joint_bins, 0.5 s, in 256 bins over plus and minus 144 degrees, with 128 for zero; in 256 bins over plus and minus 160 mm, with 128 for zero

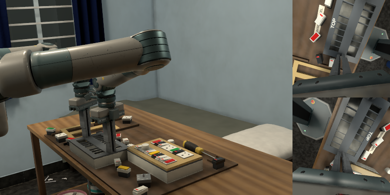R joints 99 29 -115 124 -95 69 -11, 471 -109 67, 0 -1 -100, 96 27 0, 8. L joints 90 33 -103 124 -98 79 27, 474 117 67, 0 0 -100, -90 -44 0, 8. Torso joints 669. Base. Camera -80 -1215 544, 53 81 -23, 83 -56 -6

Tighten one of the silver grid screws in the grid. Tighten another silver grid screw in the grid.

126 128 130 128 127 130 182 13 130 127 125 128 129 126 75 14 129 128 128 128
